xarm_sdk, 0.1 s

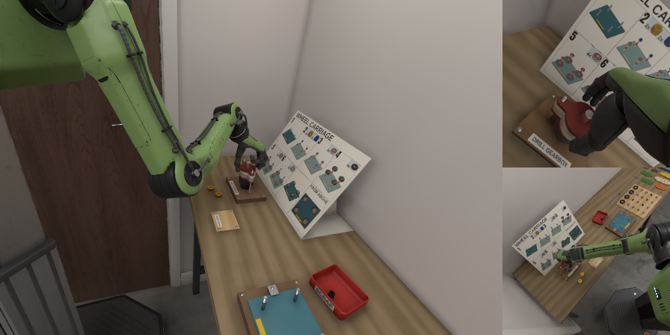R 469 -339 102, 0 1 -100, 78 -62 0, 66, tips 15 6 124, 24 88 125, 6 87 125, -10 40 66. Base. Camera -287 -607 533, 83 28 -47, 38 -92 12
arm.set_servo_cartesian([469.1, -338.5, 102.0, -180.0, -0.4, 51.5])
arm.set_gripper_position(588)
arm.move_thumb(15.0, 5.8, 124.4)
arm.move_index(23.8, 87.5, 125.3)
arm.move_middle(6.3, 86.8, 125.2)
arm.move_ring(-9.7, 40.3, 66.0)
base.move(0.0, 0.0, 0.0)

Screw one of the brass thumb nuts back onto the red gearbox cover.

arm.set_servo_cartesian([469.2, -338.7, 116.9, -180.0, -0.4, 51.5])
arm.move_thumb(15.2, 5.6, 124.4)
arm.move_index(23.7, 87.8, 125.3)
arm.move_middle(6.3, 87.0, 125.2)
arm.move_ring(-9.8, 40.3, 66.1)
